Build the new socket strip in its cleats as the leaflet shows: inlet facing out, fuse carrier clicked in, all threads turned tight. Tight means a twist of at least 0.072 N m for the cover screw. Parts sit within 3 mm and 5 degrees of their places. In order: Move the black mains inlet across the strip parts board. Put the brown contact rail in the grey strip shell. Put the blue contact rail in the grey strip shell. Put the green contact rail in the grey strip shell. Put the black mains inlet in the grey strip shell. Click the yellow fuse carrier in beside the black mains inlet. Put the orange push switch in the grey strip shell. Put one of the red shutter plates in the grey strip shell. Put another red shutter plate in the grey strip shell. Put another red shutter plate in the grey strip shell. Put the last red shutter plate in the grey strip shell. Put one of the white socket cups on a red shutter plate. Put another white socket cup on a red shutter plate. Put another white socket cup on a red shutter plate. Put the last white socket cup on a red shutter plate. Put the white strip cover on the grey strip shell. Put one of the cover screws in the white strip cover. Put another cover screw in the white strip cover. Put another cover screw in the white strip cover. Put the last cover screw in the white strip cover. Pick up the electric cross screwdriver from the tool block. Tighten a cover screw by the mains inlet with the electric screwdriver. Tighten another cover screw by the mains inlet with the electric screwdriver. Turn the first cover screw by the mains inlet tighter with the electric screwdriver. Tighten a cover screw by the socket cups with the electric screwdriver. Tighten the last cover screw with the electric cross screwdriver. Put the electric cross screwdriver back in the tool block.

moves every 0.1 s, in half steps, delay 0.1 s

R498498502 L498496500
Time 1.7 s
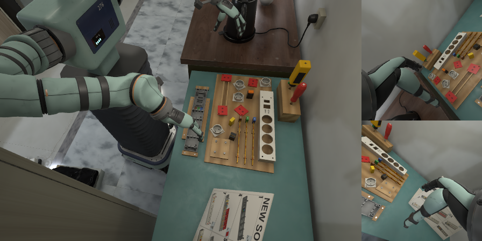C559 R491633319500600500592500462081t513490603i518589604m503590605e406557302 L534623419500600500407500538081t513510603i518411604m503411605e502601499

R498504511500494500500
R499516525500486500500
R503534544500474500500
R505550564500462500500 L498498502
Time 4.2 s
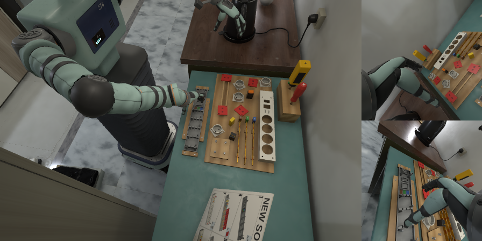C559 R496677371500600500577500564081t513490603i518589604m503590605e442583317 L535623419500600500407500538081t513510603i518411604m503411605e502601499

Re494518491
Re481542475
Re469560466
Re465572468
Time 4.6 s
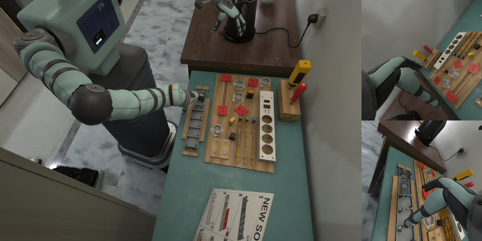C559 R496677372500600500577500564081t513490603i518589604m503590605e440587315 L535623419500600500407500538081t513510603i518411604m503411605e502601499

Re460584471
R496498501e457596480
Re457598490
Re457600500
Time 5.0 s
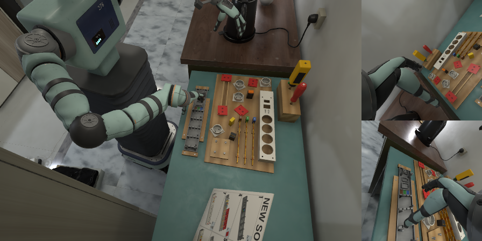C559 R496677371500600500577500564081t513490603i518589604m503590605e431604308 L535623419500600500407500538081t513510603i518411604m503411605e502601499

Re458604515
Re460604526
Re464604542
Re466604556
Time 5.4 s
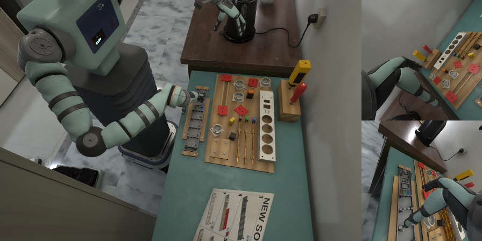C559 R496677372500600500577500564081t513490603i518589604m503590605e422627311 L535623419500600500407500538081t513510603i518411604m503411605e502601499

R500496500e471598571
Re480574565
R498498500
hold
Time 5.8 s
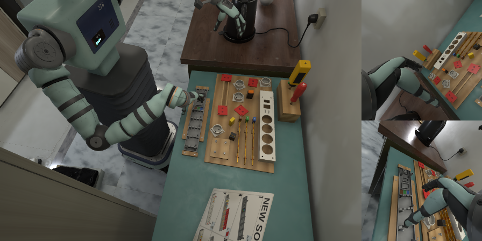C559 R496677371500600501577500564081t513490603i518589604m503590605e415647324 L535623419500600500407500538081t513510603i518411604m503411605e502601499

hold
hold
B500499494
B500498484
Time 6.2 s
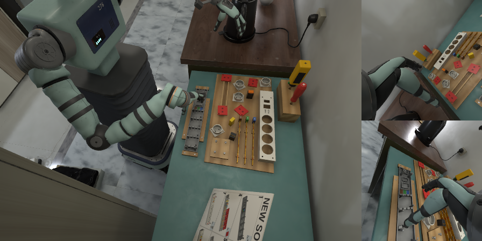C559 R496677371500600500577500563081t513490603i518589604m503590605e415648324 L535623419500600500408500538081t513510603i518411604m503411605e502601499

B500497473
L495496497 B501495463
B501493453
B501492444
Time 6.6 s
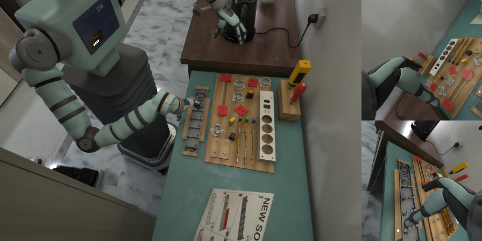C559 R490677361500600500583500556081t513490603i518589604m503590605e406647322 L533623405500600500412500547081t513510603i518411604m503411605e507601489

B500491437
B500491431
B501490427
B501490424
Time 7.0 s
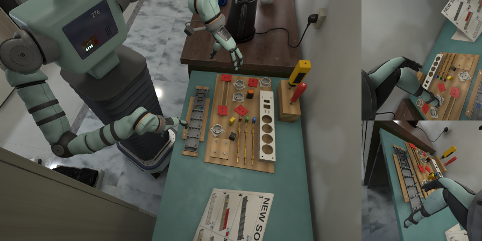C559 R474677340500600500592500538081t513490603i518589604m503590605e385647319 L524623374499600500423500563081t513510603i518411604m503411605e516601464

B500490423
B500489424
B501489427
B501491431
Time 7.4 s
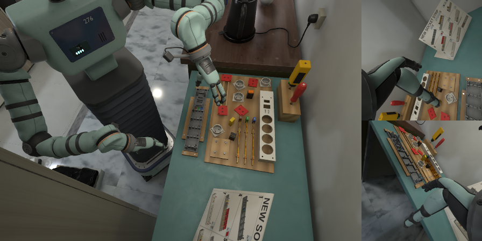C559 R450677321500600500599500515081t513490603i518589604m503590605e359647321 L507623342499600500440500580081t513510603i518411604m503411605e520601431

R499496501 B500492436
B500492444
B501493452
B501495461
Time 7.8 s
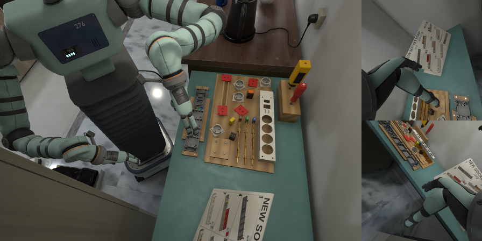C559 R428677310500600500600500497081t513490603i518589604m503590605e338647327 L488623320500600500456500590081t513510603i518411604m503411605e517601404

B500496472
B500498484
B500499494
hold
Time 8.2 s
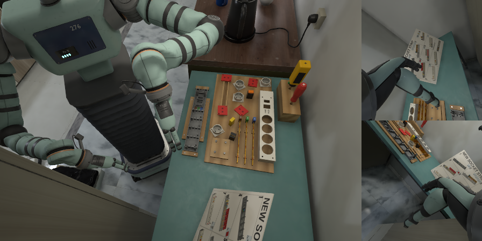C559 R419677306501600500599499489081t513490603i518589604m503590605e329647332 L480623312500600500462500593081t513510603i518411604m503411605e514601392

hold
hold
hold
hold
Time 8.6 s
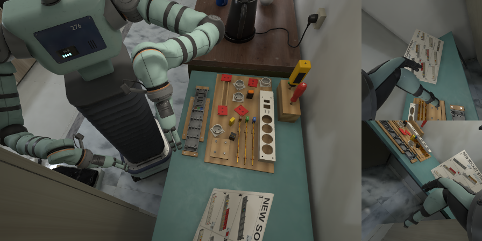C559 R419677307500600500599500489081t513490603i518589604m503590605e329647332 L480623312499600500462500593081t513510603i518411604m503411605e514601391

E510500
E535501
E568502
E597503
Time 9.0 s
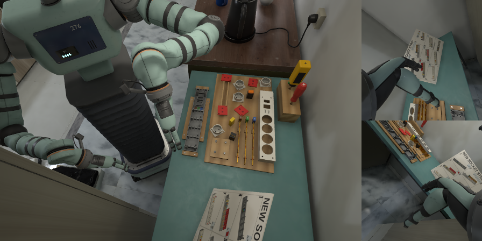C559 R419677307500600500599500489081t513490603i518589604m503590605e329647332 L480623312500600500462500593081t513510603i518411604m503411605e514601391

E613504
E612504
E592503
E559502
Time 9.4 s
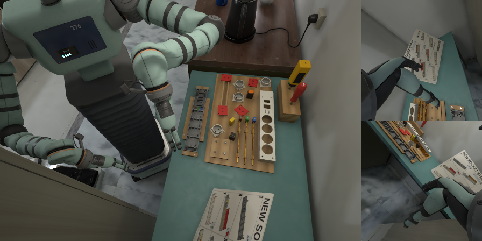C559 R419677307500600500599500489081t513490603i518589604m503590605e329647332 L480623312499600500462500593081t513510603i518411604m503411605e514601391

hold
hold
hold
hold
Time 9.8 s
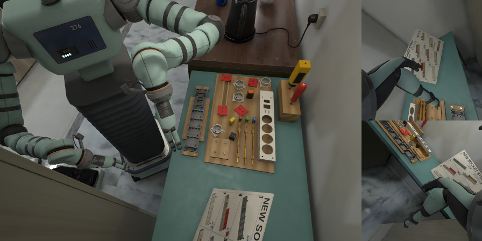C559 R419677307500600500599500489081t513490603i518589604m503590605e329647332 L480623312499600500462500593081t513510603i518411604m503411605e514601391

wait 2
L511510509500506500500t500498501i500502501m500502500
L526528517500512500500t500493501i500507501m500508500
L545546526500520500500t500489501i500511501m500512500
L558558533500526500500t500487500i500512500m500512500
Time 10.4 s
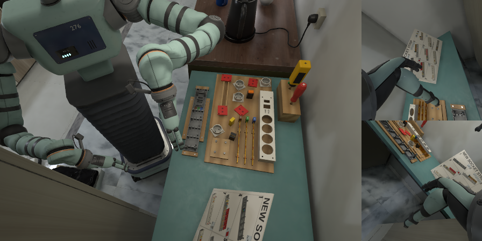C559 R419677306500600500599500489081t513490603i518589604m503590605e329647332 L483626314499600500467500594081t513507604i518414605m504414605e516604395

L565566537500528500500t500489500i500511500m500512500
L565568537499528498500t500489500i500511500m500512500
L565570537499530498500i500511500m500512500
L565570537500530500500t500494500i500504500m500505500
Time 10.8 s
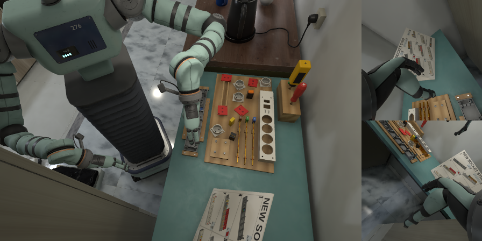C559 R419677307500600500599500489081t513490603i518589604m503590605e329647332 L497641321499600500487500599051t513493605i518429606m504429605e519613412

L565568537500530500500t500496500i500504500m500504500e497530551
L565568537499530498500t500496500e494530542
L565570537499530498500t499500500i500501500m500501500e493526531
L565570535499530498500t500494499i500505499m500503499e489528520
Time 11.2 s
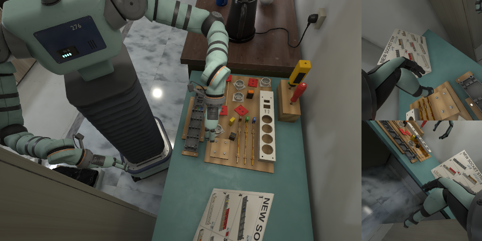C559 R419677307500600500599500489081t513490603i518589604m503590605e329647332 L512657329499600500510500600037t513486605i518436606m504436605e519619425

L565568535499530498500t500498500i500501500m500501500e488532508
L565568537501530498500t500496500i500503500m500502500
L563566535501530498500t500501500i500499500m500499500
L558562533499528498500t500501500i500499500m500499500
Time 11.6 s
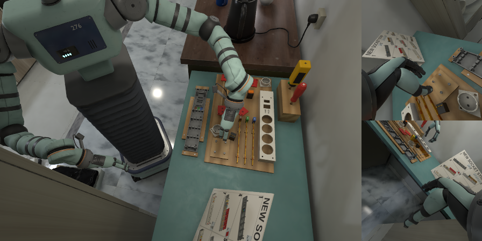C559 R419677307500600500599500489081t513490603i518589604m503590605e329648332 L527673337499600500532500595032t513483604i518439605m504438605e517625427

L543552525499520498500
L527538515501514498500
L511524509501508496500
L501514504
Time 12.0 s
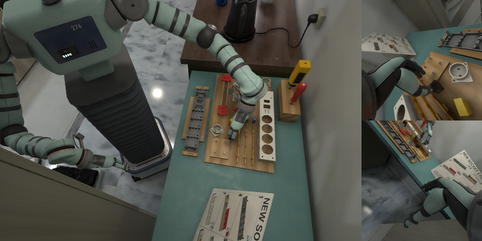C559 R420677307500600500599500489081t513490603i518589604m503590605e329647332 L538686342499600500547501588034t513484604i518438605m504437605e514630422

L499506502
L499502502500500500500
hold
hold
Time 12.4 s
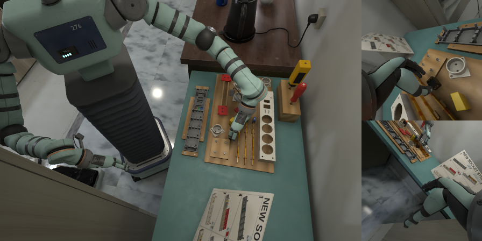C559 R419677307500600500599500489081t513490603i518589604m503590605e329647332 L538688342500600500548500588034t513484604i518438605m504437605e513631422

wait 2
L496496501
L494494502
L494492502
hold
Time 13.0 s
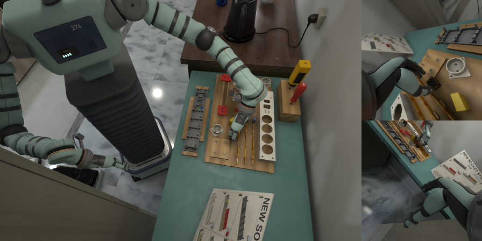C559 R419677307500600500599500489081t513490603i518589604m503590605e329647332 L538688342500600500548500588034t513484604i518438605m504437605e513631422

hold
L497510503
L497524503
L497528503
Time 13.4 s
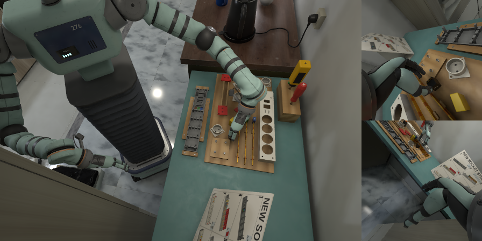C559 R419677307500600500599500489081t513490603i518589604m503590605e329647332 L538689343500600500548500588034t513484604i518438605m504437605e513632422

L496524501
L496516501
L496506501
hold
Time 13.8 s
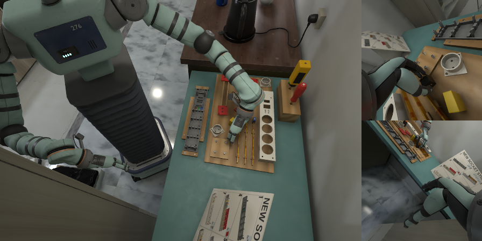C559 R419677307500600500599500489081t513490603i518589604m503590605e329647332 L538695343500600500548500588034t513484604i518438605m504437605e511634420

hold
Lt500497500i500503500m500502500
Lt500492500i500508500m500508500
Lt500498500i500502500m500501500
Lt501492499i500505499m500502500
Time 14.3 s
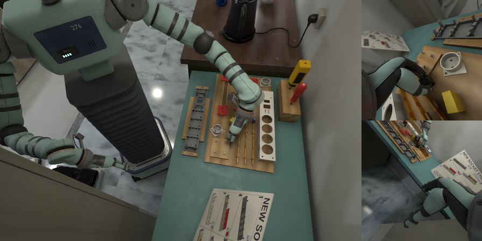C559 R419677307500600500599500489081t513490603i518589604m503590605e329647332 L538696343500600500548500588028t513481604i518441605m504440605e511634420

Lt500497500i500504500m500504500
Lt500496500
Lt500502500i500499500m500505500
Lt500494499i500503499m500501500
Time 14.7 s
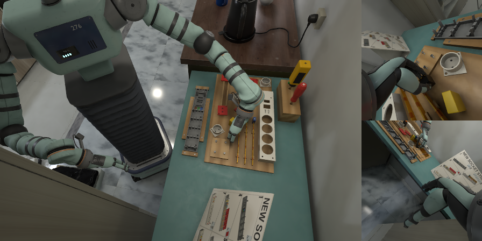C559 R419677307500600500599500489081t513490603i518589604m503590605e329647332 L538696343500600500548500588021t513478605i518444606m504444605e511634420

L498498501t501486496i500508497m500502498
Lt502479493i499512496m500504497
Lt502481494m500505498
Li499512496m500506498
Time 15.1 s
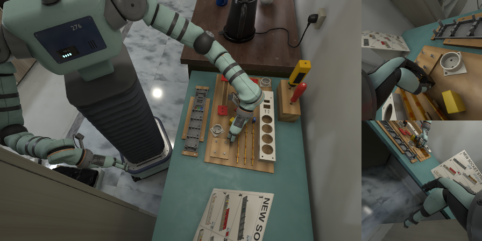C559 R419677307500600500599500489081t513490603i518589604m503590605e329647332 L538696343500600500548500588019t513476604i518445605m504444605e511634420

hold
hold
L495476506500498500500
L491456513500496500500
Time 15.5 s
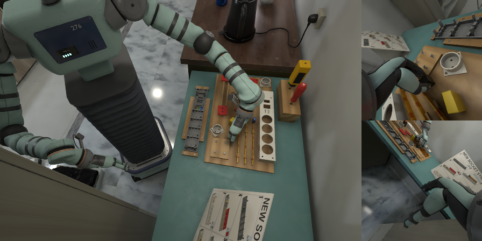C559 R419677307500600500599500489081t513490603i518589604m503590605e329647332 L538696343500600500548500588019t513476604i517445605m503444605e511634420

L477456540500486500500
L461466570500476500500
L449480587500472500500
L447494587501470502500
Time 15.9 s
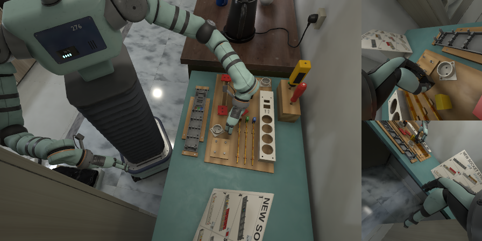C559 R420677306500600500599500489081t513490603i518589604m503590605e329647332 L534688351501600500538500592019t513476604i517445605m503444605e514630436

L458506567499476502500
L472514544499484502500
L484516524
L492516509
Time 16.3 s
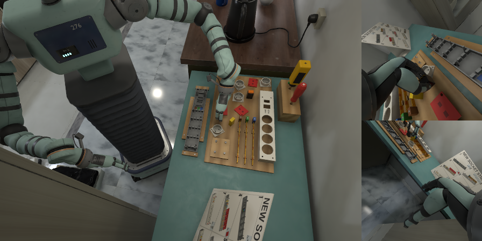C559 R419677307500600500599500489081t513490603i518589604m503590605e329647332 L525689366500600500521500598019t513476604i517445605m503444605e512626455

L497510503502500499500
L498502501
hold
hold
